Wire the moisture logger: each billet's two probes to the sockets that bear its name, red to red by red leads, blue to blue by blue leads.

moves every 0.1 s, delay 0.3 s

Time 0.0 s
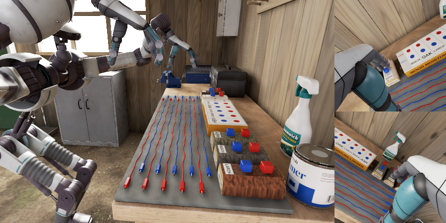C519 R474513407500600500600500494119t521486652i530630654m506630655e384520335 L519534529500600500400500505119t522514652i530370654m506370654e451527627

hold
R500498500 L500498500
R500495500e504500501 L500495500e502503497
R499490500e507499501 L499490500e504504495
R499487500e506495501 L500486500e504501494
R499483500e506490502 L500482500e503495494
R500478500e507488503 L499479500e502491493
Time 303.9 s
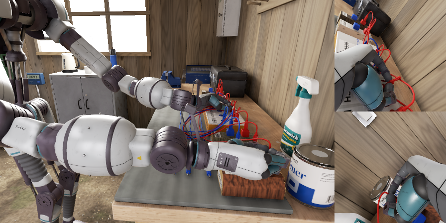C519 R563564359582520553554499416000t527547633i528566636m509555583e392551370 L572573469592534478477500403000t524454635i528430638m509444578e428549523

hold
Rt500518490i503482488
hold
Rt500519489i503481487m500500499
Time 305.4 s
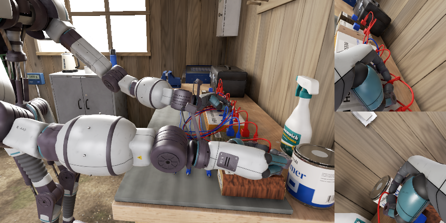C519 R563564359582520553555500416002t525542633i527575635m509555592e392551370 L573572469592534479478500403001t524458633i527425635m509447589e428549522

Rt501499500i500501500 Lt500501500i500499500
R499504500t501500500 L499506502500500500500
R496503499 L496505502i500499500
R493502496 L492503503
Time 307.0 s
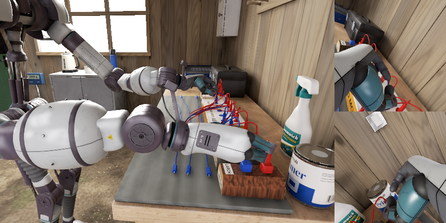C519 R547555354573543553563488423004t524541633i527576635m509555592e375545351 L555555485582551473461515409003t524458633i527425635m508446591e421555558

R481499506486494508500 L481493541513511509500i500499501e491484555
R481500506486493508500 L481494542513511509500e490481554
R482502506487493508500 L481497543512510509500e488478553
R483501506487494508500 L481497543512510509500e487475552
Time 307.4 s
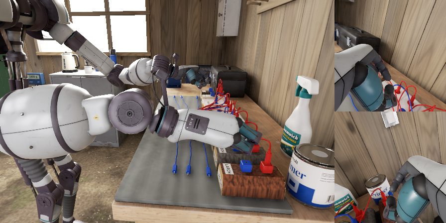C519 R537554356561564547572480434004t524541633i527576635m509555592e370537342 L545551504569568473443527422003t524459633i527425636m509446593e418550581

R482502506487494508500 L482499543513511509500e485473550
R482504507486493508500 L482501543513511509500e484473548
R483503507486493508500 L482501543513510509500e483471545
R483505508487494509500 L482503543513510509500e482470543
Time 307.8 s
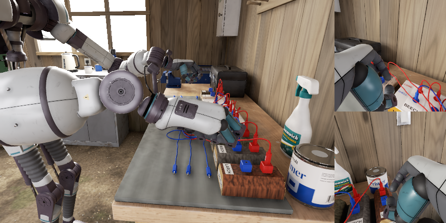C519 R530555358551577539579476444004t524541633i527576635m509555592e366530336 L537550520557579477431532435003t524459633i527425636m509446593e412540603

R483505508487494508500 L483503543512511509500e481468540
R483507508486494508500 L483506543512511510500e480469537
R484505508486494508500 L484505542512510509500e481469533
R484507508487493509500 L484507541513510509500
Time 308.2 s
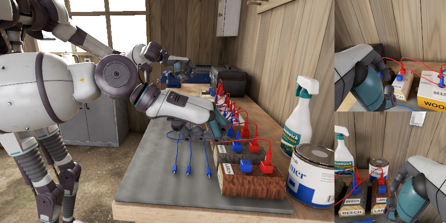C519 R521557361538589526587475457004t524541633i527576635m509555592e365524332 L528551539544589486418533454003t524459633i527424636m509446593e404527622

R485510508487493509500 L484510540513510509500
R486508508487494508500 L485511539512510509500
R485511508486494508500 L485513537512510509500
R486511508486494508500 L486515536512510509500
